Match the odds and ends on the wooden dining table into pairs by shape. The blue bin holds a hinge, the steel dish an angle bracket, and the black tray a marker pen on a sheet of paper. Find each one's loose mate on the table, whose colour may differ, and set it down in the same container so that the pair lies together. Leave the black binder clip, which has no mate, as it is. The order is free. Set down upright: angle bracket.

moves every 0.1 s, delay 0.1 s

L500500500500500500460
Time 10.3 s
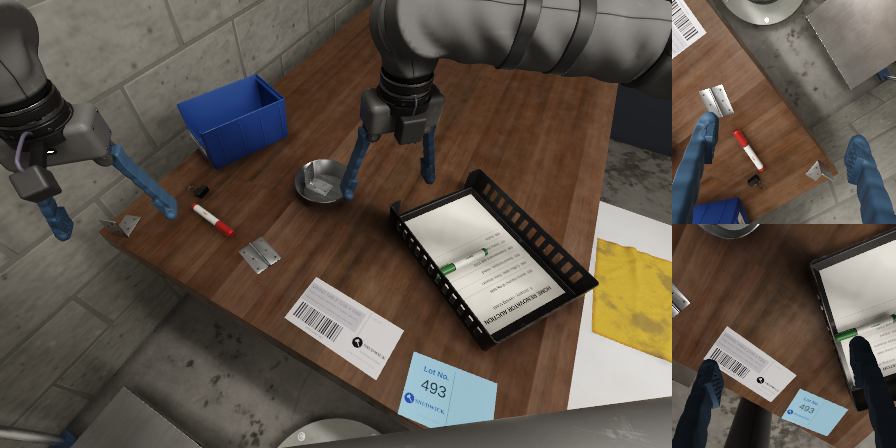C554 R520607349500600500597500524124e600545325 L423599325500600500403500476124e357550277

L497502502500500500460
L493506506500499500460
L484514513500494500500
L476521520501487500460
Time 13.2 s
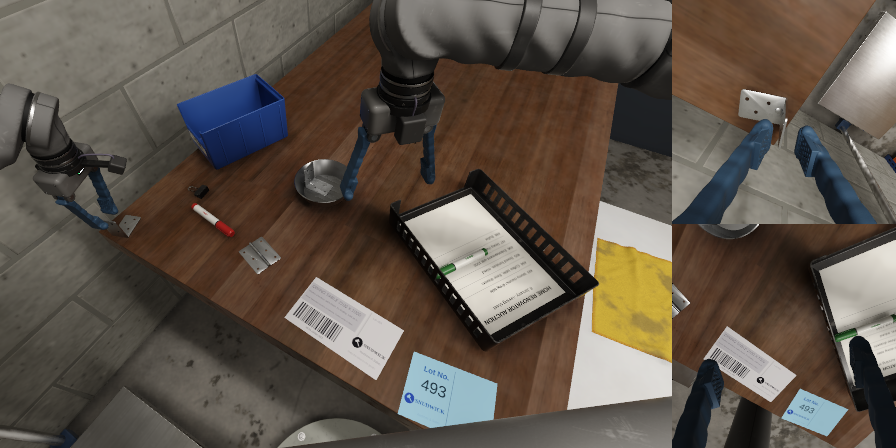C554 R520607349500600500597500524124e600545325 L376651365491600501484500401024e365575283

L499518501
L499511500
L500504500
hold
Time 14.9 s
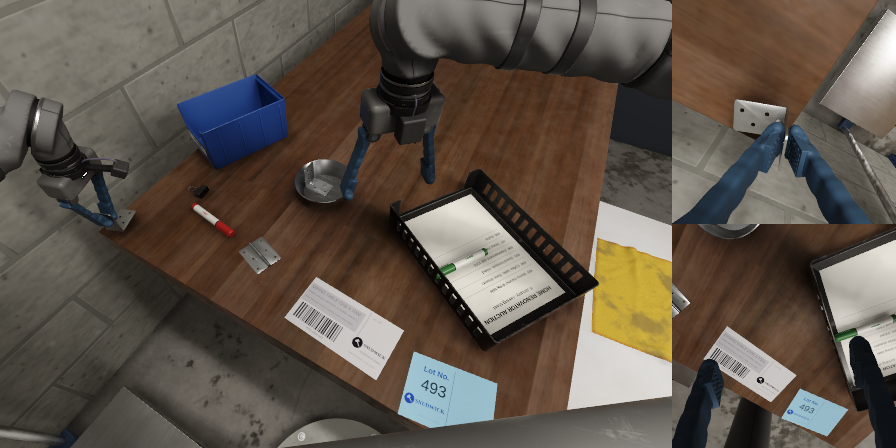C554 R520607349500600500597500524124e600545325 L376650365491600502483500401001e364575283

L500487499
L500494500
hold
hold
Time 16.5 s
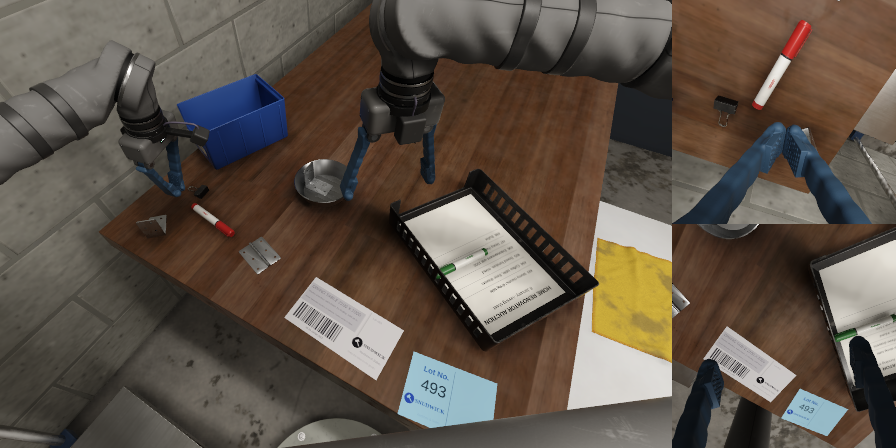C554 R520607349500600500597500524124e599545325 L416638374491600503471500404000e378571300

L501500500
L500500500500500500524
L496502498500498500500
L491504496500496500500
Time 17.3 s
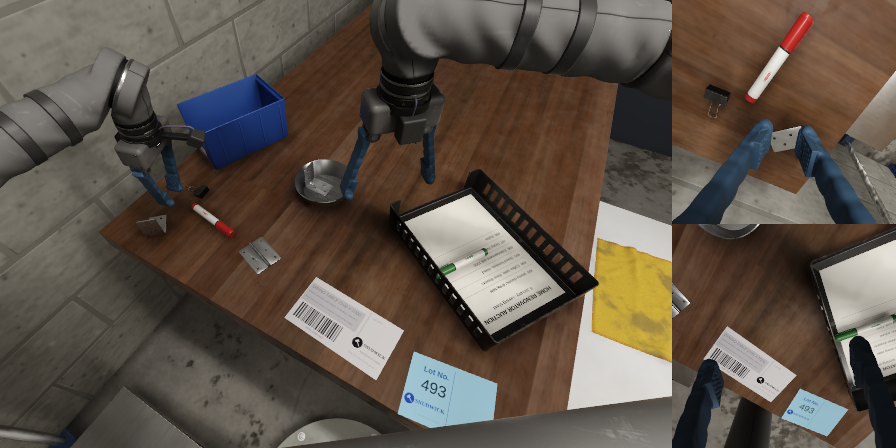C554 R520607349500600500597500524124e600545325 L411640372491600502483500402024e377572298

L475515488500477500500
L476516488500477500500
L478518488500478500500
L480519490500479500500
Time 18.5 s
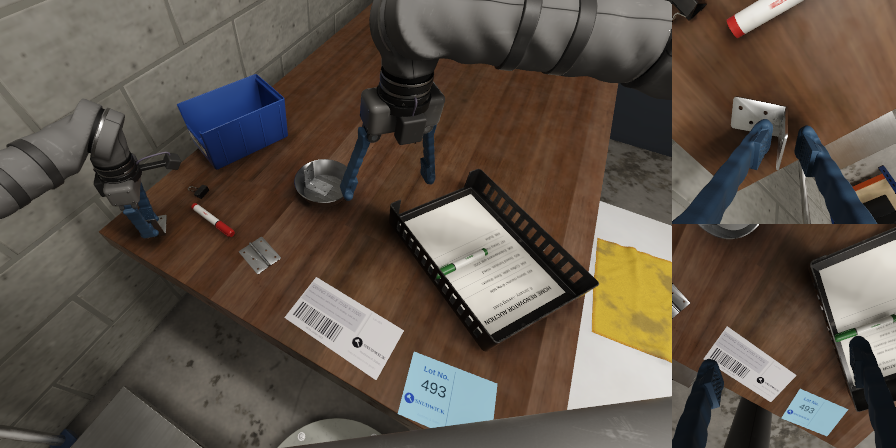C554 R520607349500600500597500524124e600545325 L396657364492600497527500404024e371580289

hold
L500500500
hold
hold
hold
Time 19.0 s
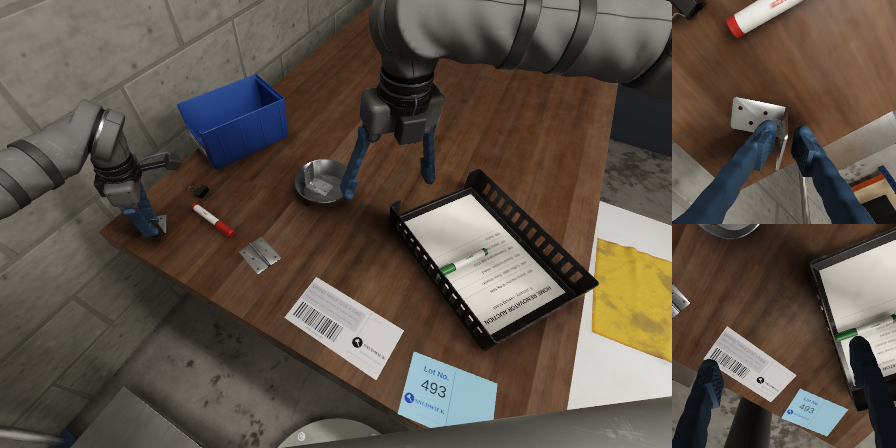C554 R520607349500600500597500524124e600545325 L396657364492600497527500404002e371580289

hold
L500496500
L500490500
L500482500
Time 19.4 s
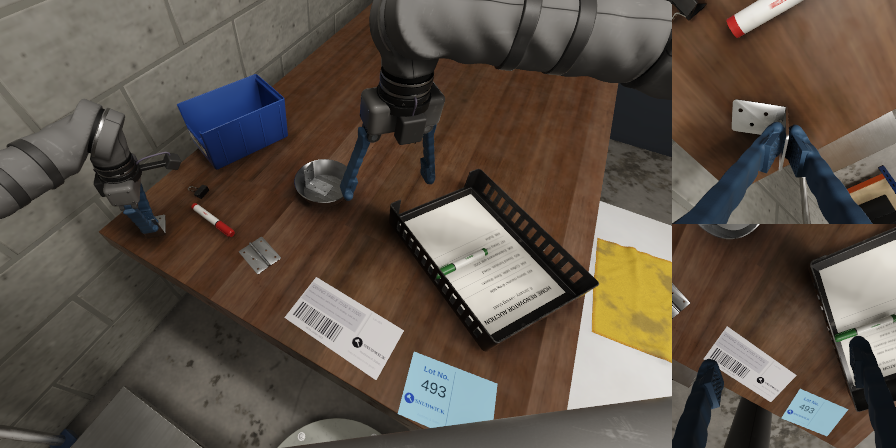C554 R520607349500600500597500524124e600545325 L396657364492600497527500404001e371580289

L500474500
L500473500
L500477500
L500485500500500500500
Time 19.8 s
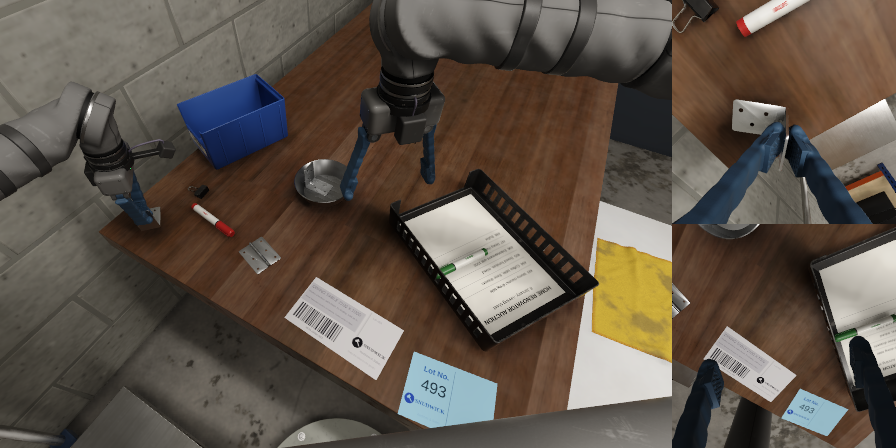C554 R520607349500600500597500524124e600545325 L396648364492600498527500404001e369575289

hold
hold
hold
L508498502
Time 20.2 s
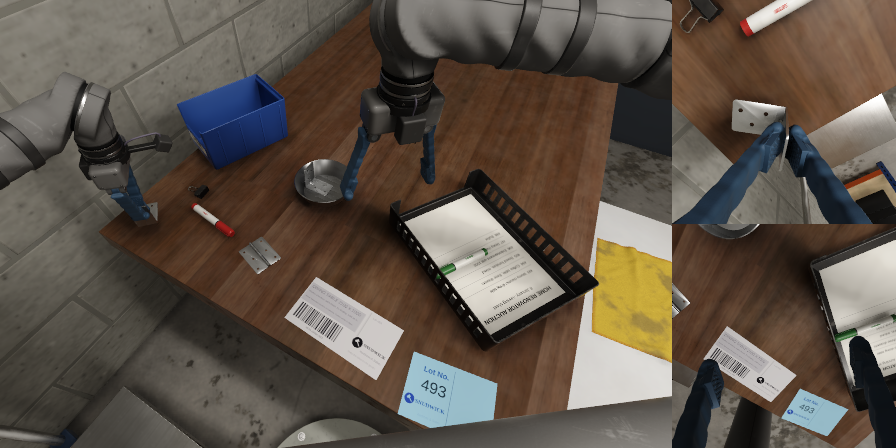C554 R520607349500600500597500524124e600545325 L396646365492600498527500404001e369574289

L517496505500501500500
L532492509500505500500
L544489513500509500500
L555486516500514500500
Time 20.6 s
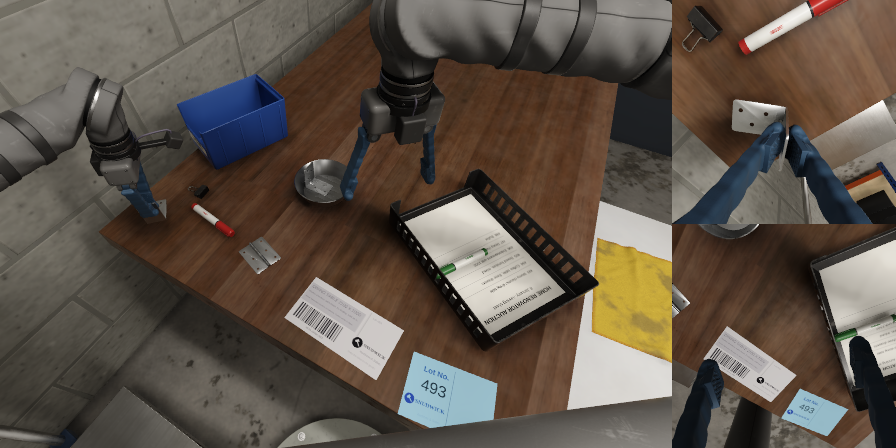C554 R520607349500600500597500524124e600545325 L403644366492600498524500403001e371574292

L560484518500516500500e531495531
L562484518500518500500e535495531
L563485519500518500500
L564487519500518500500
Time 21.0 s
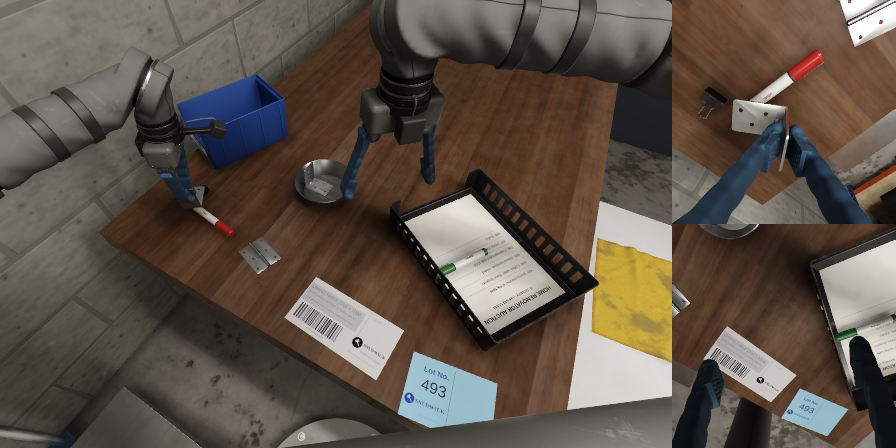C554 R520607349500600500597500524124e600545325 L423639372491600499505500400001e381572302

L564489519501518500500
L564492519501518500500
L565495519501519500500
L565498519500519500500e554498523
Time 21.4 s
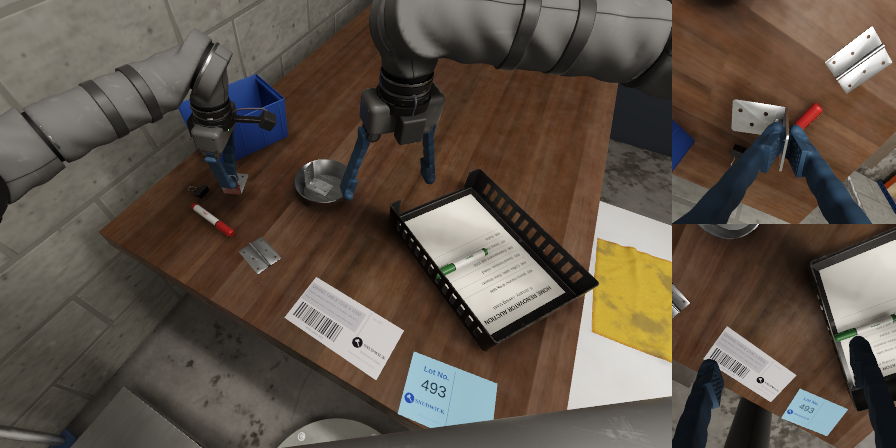C554 R520607349500600500597500524124e600545325 L445636379491600501484500401001e396569312

L565500519500519500500
L565503519501518500500
L564506519501518500500
L561513519501516499500
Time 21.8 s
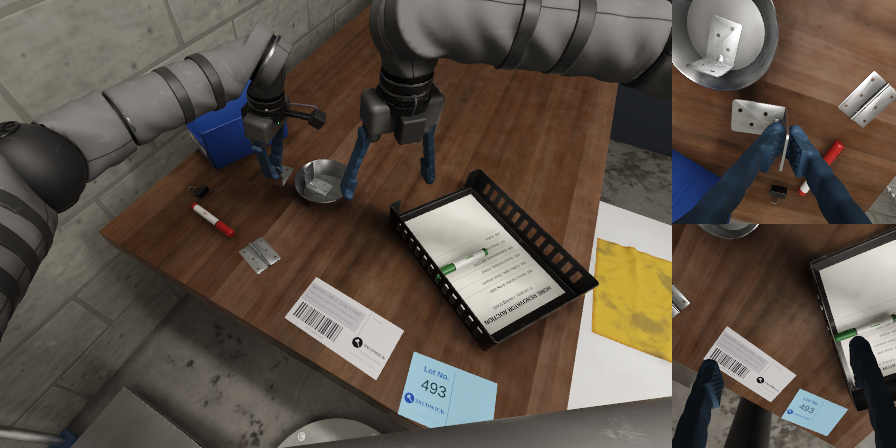C554 R520607349500600500597500524124e600545325 L471637386492600503460499408001e421568321

L556520518501514499500
L544529514501510500500
L531535510
L517535506
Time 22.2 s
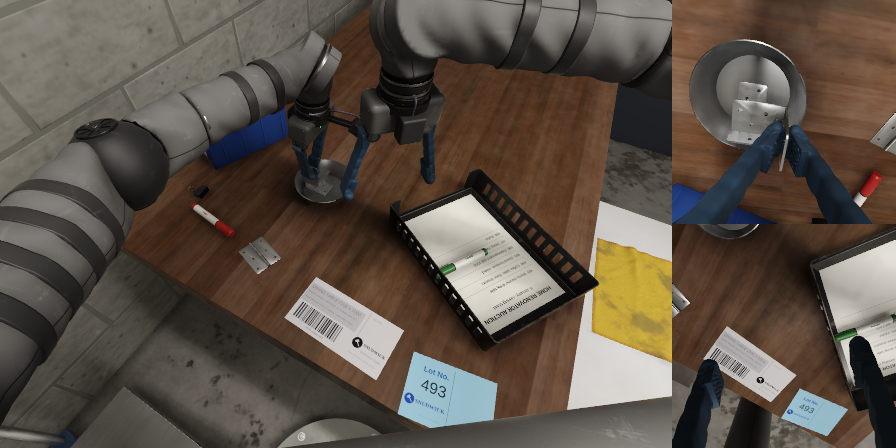C554 R520607349500600500597500524124e600545325 L486643390492600503448499414001e438569322

L508532504
L502525502
L501518501501500499510
L500510501501500500509
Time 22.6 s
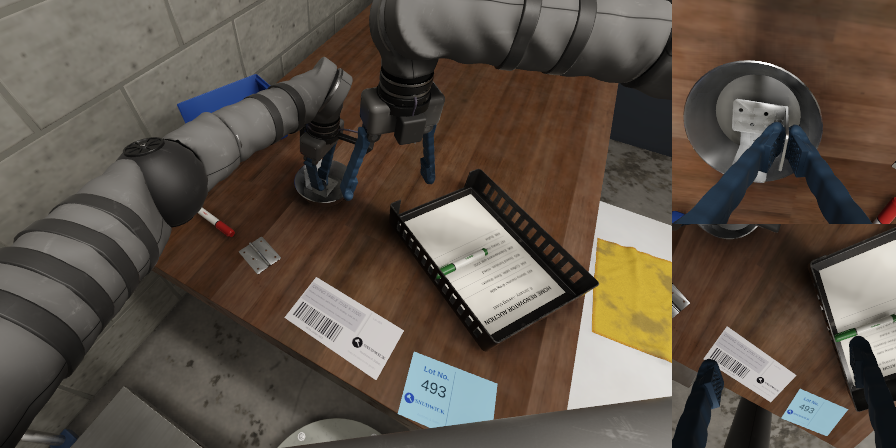C554 R520607349500600500597500524124e600545325 L489654391492600504447500415001e449575320

hold
L500501500500500500500
hold
hold
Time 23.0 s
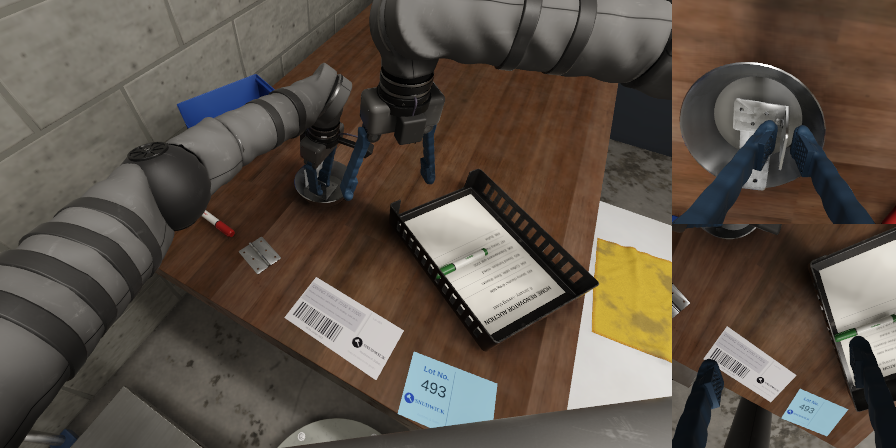C554 R519607349500600500597500524124e600545325 L489655391493600505447500415015e449575320

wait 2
L500493500
L500483500
L501467499
L501454499499499500517
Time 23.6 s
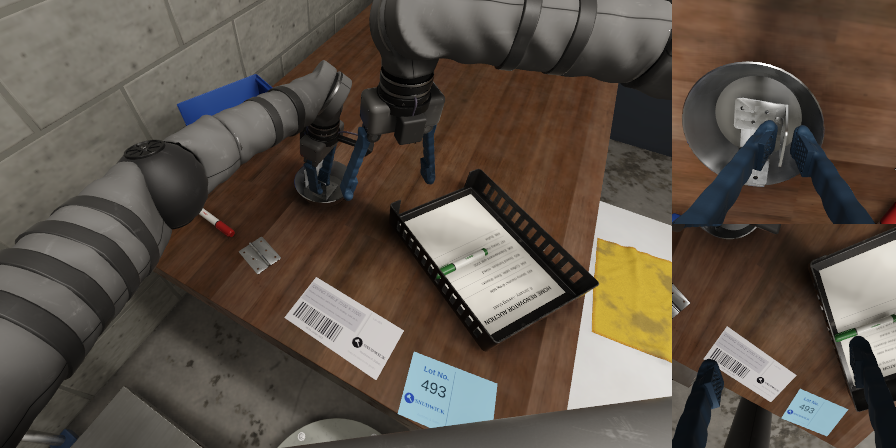C554 R520607349500600500597500524124e600545325 L489653391493600505447500415015e448574320

L499443499498496498500
L495438500497493495500
L489438501496488492500
L482441502495485490500
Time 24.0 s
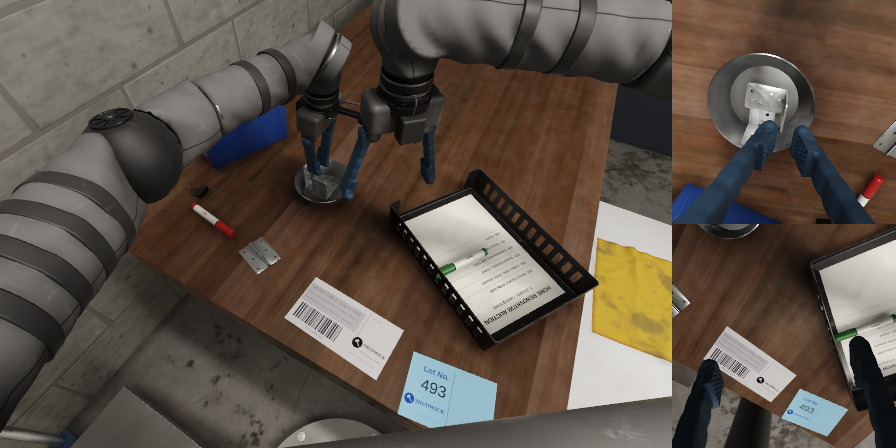C554 R520607349500600500597500524124e600545325 L489636391495600503451500413019e442564323

L475445503494482488500
L468450505495482487500
L462454507496482487500
L458458508496482487500
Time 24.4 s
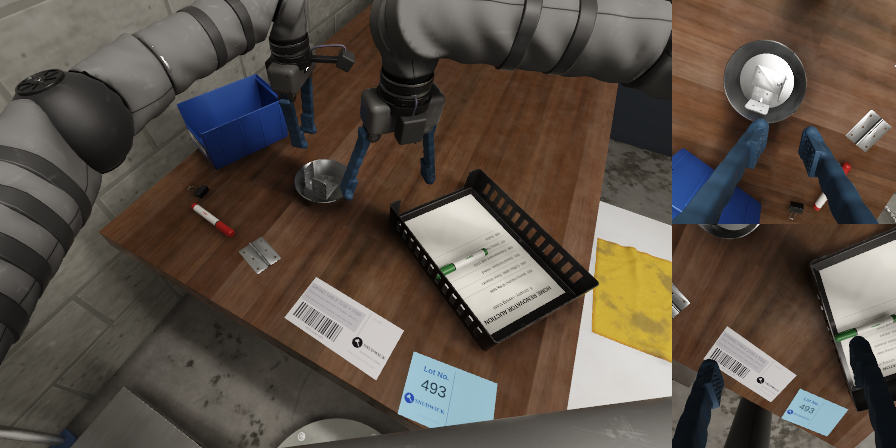C554 R520607349500600500597500524124e600545325 L481616393507600498469500405032e432555323

L455461509497482487500
L453463509498482486500
L451467510499482486500e459498490
L448471511499481486500
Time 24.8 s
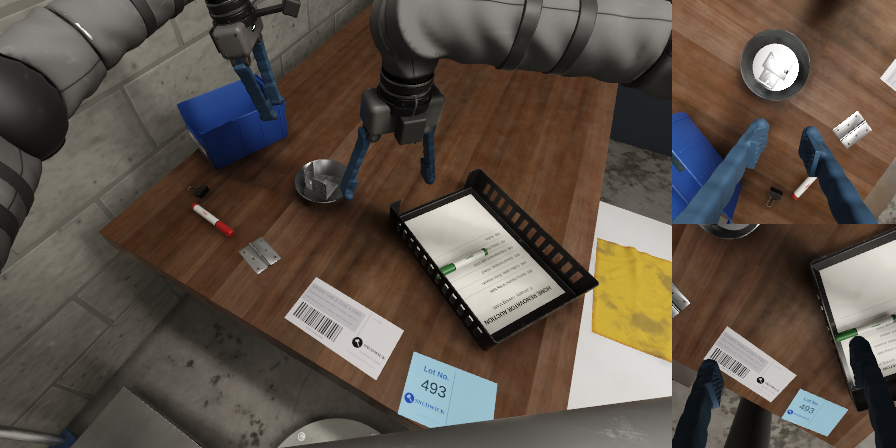C554 R520607349500600500597500524124e600545325 L467602396523597498490500401032e418551322

L446480511500482487500
L443489512501482487500
L442499512502482487500
L442508513503481487500
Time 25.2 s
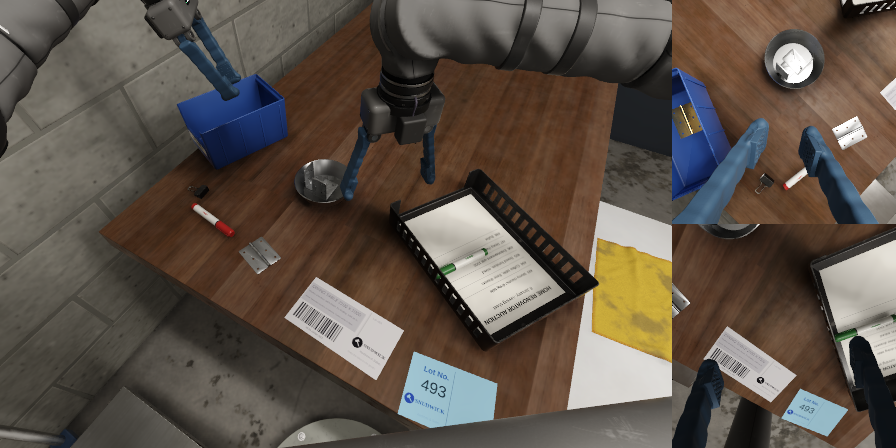C554 R520607349500600500597500524124e600545325 L448594400538592504511500401032e404551318

L443515513504481487500
L445521513504482487500
L450528515505482487500
L456535517506482488500
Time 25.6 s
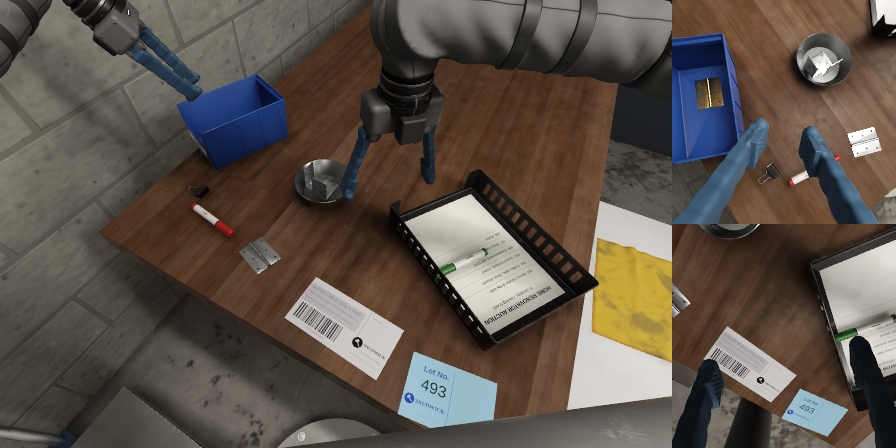C554 R520607349500600500597500524124e600545325 L429598404550585517533500406032e392559311

L469545519506481489500e488544483
L482550521507482489500
L497551520506486491500
L507546518505489494500
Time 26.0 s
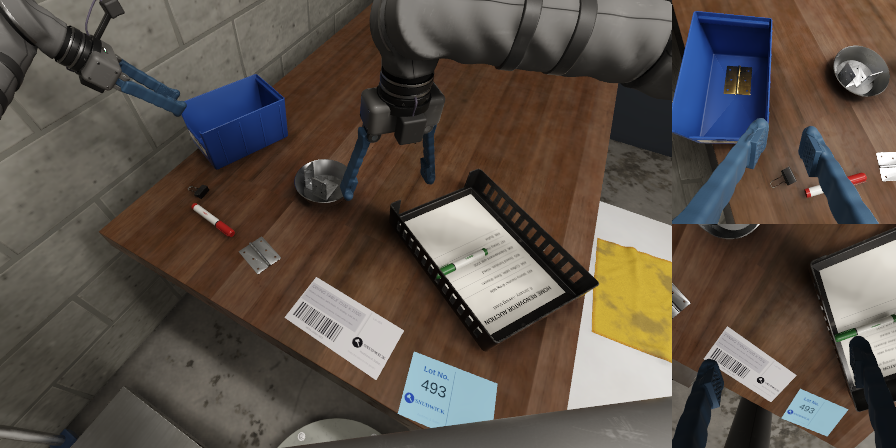C554 R520607349500600500597500524124e600545325 L417614411556575536554499416032e387575305

L511536514
L510525510502496499500
L506514505
hold
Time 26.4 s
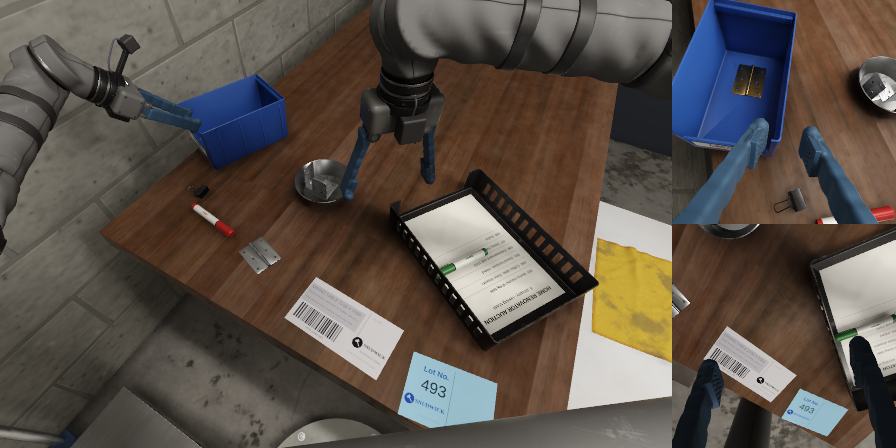C554 R520607349500600500597500524124e600545325 L419626416556571542560499420032e391581305

hold
hold
hold
L503507503
L507515506500501500500
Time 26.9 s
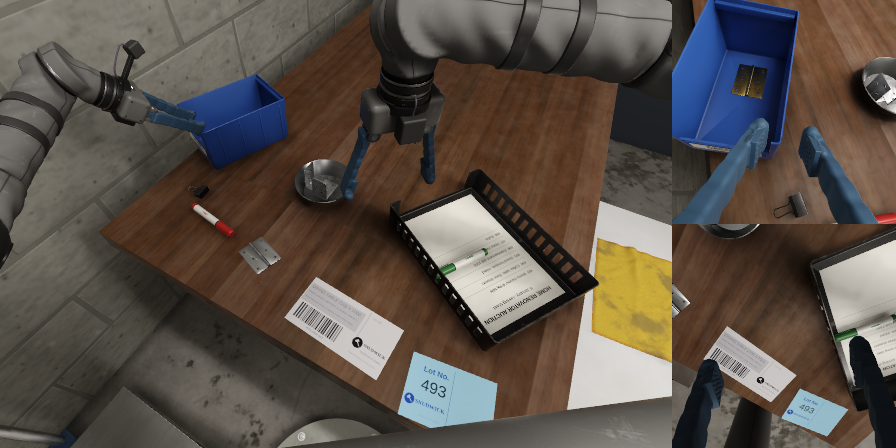C554 R520607349500600500597500524124e600545325 L420627416556571543561500421032e391582305

L511524510
L513528511
L511526510
L508519508501500500500
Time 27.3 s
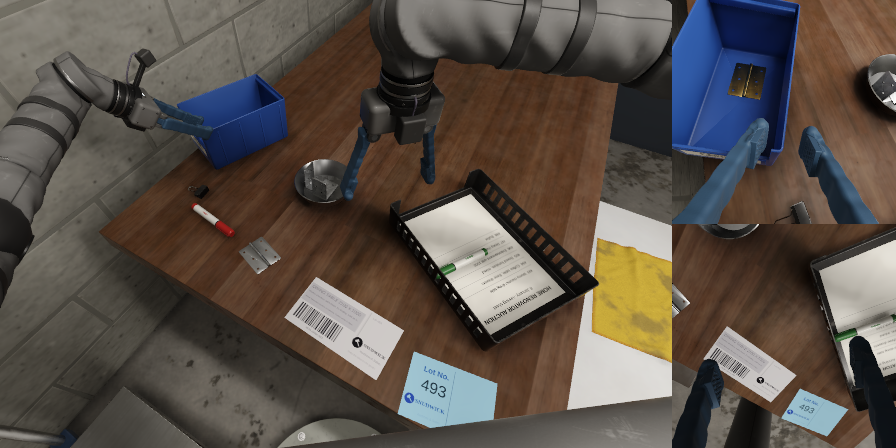C554 R520607349500600500597500524124e600545325 L423635419557571542560499420032e399582310

L504510505
hold
hold
L501501500500500501468
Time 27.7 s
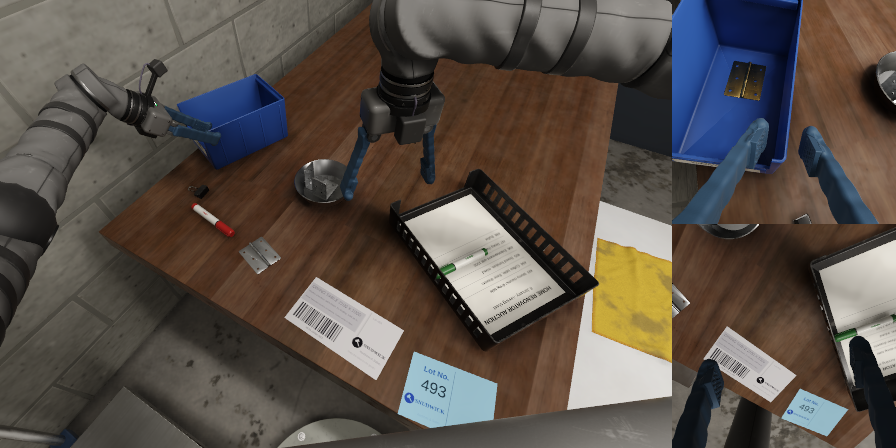C554 R520607349500600500597500524124e600545325 L425639421557570543560500420032e402581311

hold
hold
hold
hold
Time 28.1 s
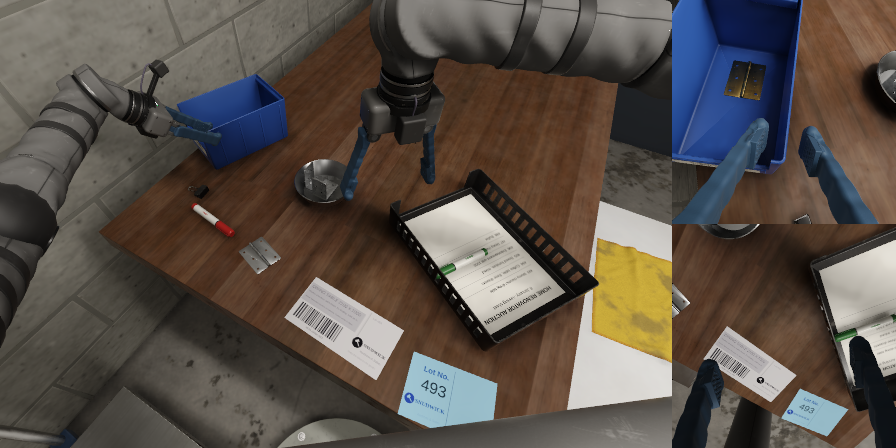C554 R520607349500600500597500524124e600545325 L425639421556571543560501420032e402581311

hold
hold
hold
L500500500500499500500
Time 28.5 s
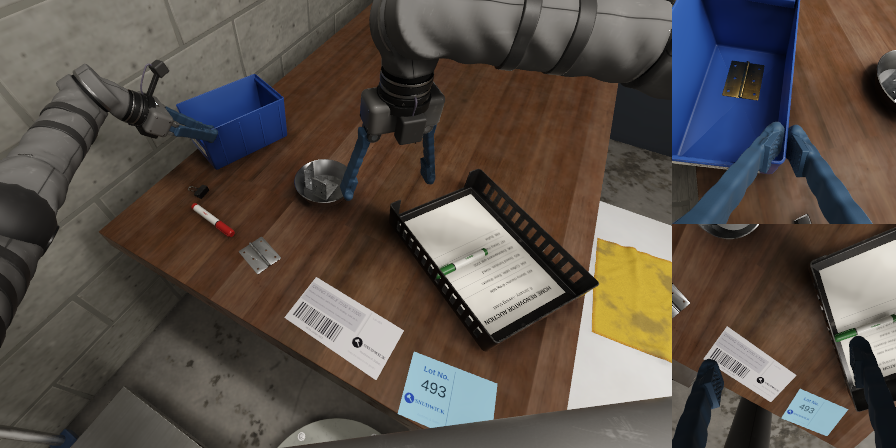C554 R520607349500600500597500524124e600545325 L425639420557571542560500420002e402581311

L502500498500497500500
L505500495500494500500
L511500490500489500500
L517500485500485500500
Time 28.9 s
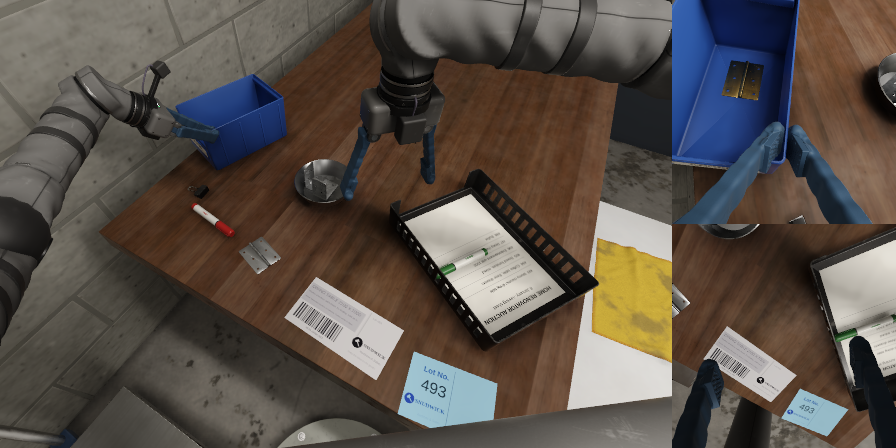C554 R520607349500600500597500524124e600545325 L427639419554571546565500424002e397587306

L522501482500481500500e475537463
L525501481500480499500
L525500483501481499500
L523500485501483499500
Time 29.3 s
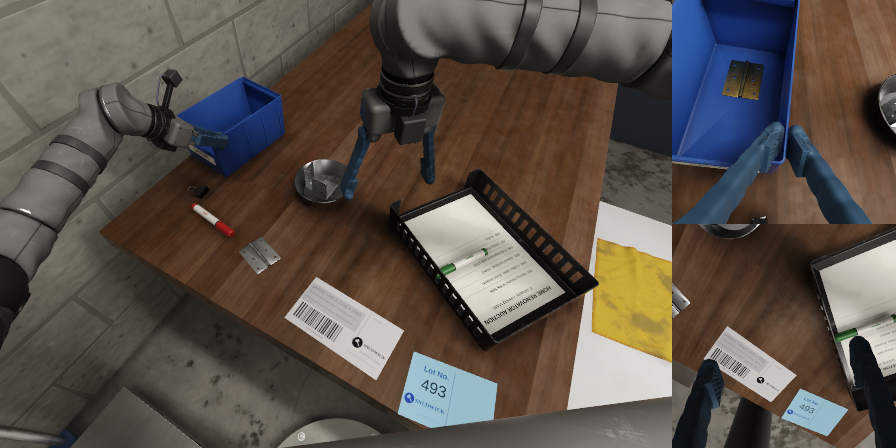C554 R520607349500600500597500524124e600545325 L433639414543571556579500439002e390596297

L518500489501486499500
L512500493501490499524
L507500497
hold
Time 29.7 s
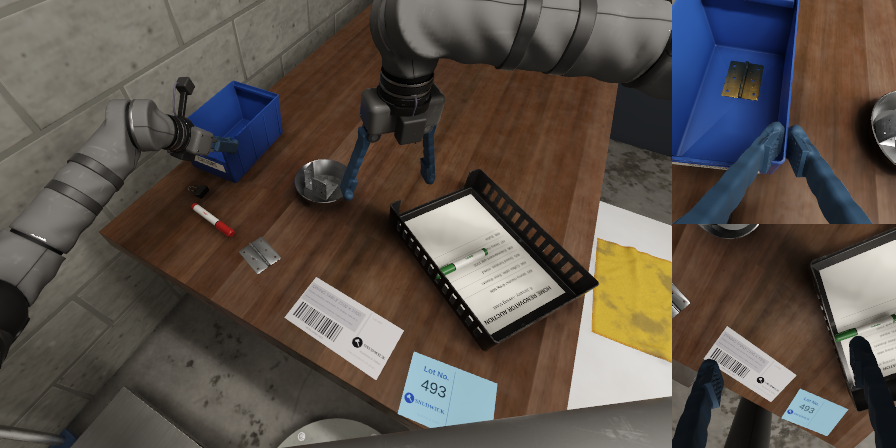C554 R520607349500600500597500524124e600545325 L438639410533571562588500453002e389602292

hold
L500500500500500500500
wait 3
L497494497
L495487493
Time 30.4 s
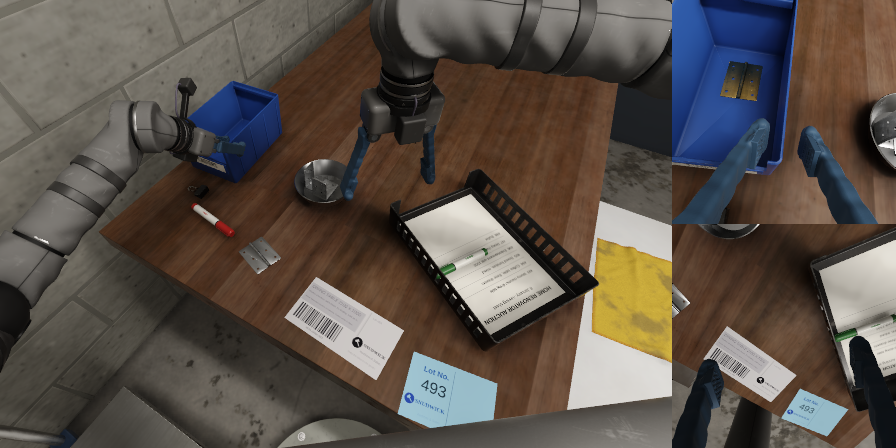C554 R520607349500600500597500524124e600545325 L439639410533571563588500453030e389602291

L492477484
L493472474499501501540
L498477460494504503540
L507489450490507505540
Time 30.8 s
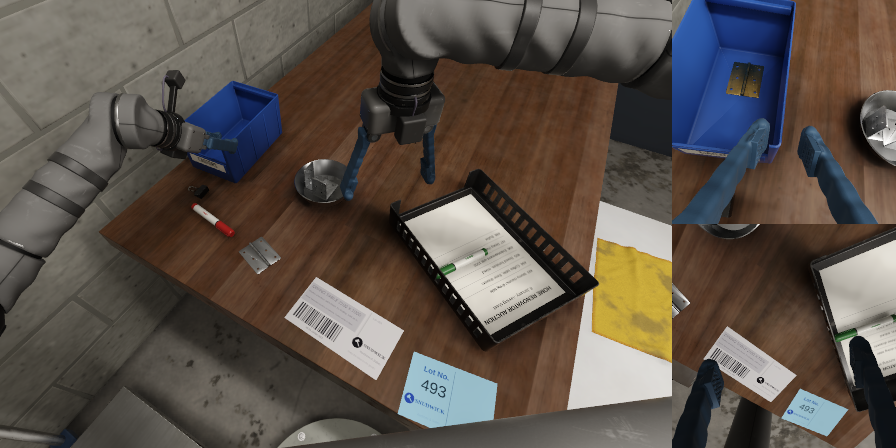C554 R520607349500600500597500524124e600545325 L437631404532571562588501453030e384600289

L516503445486510507540
L521513445484511509540
L523519447484512510530
L524521448484512511500
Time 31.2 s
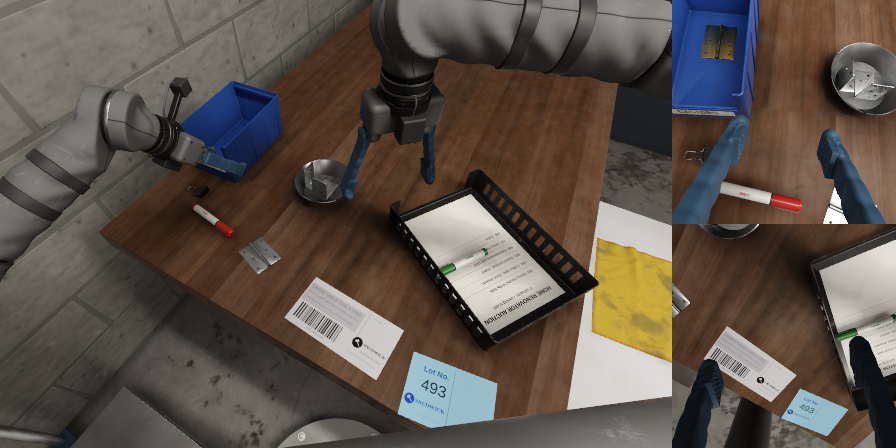C554 R520607349500600500597500524124e600545325 L442632386532582548583501444070e377595286

L524523447484512511500e503492510
L524522448484512512500e507493512
L524524449485512513500
L523525451486511513500
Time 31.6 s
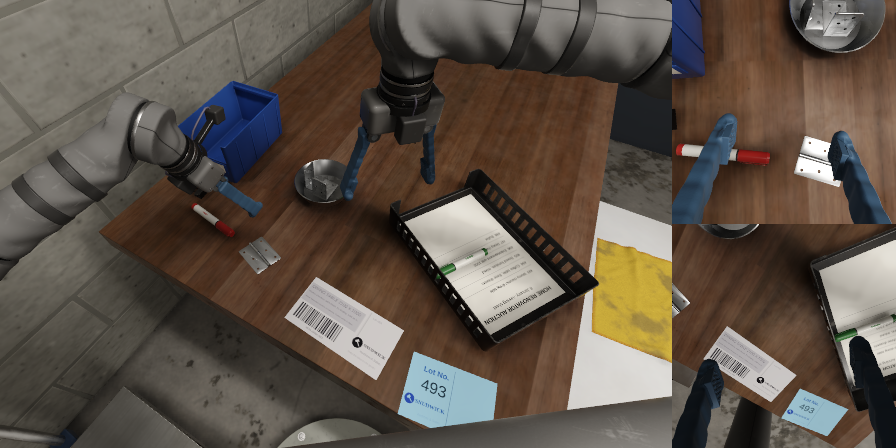C554 R520607349500600500597500524124e600545325 L449639368525592529574501433092e377592288

L521527457487510511500
L517527465490508509500
L512524477493506506500
L507519488496503504500
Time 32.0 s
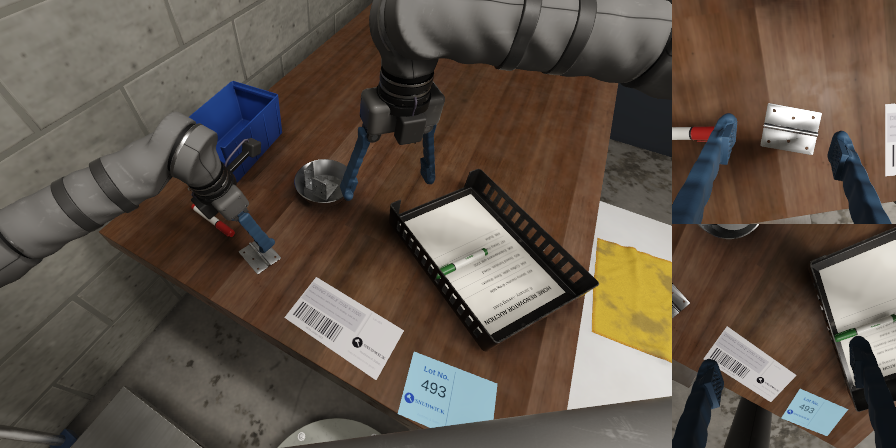C554 R520607349500600500597500524124e600545325 L457649353514598513566500425092e382591293

L503512496
hold
hold
hold
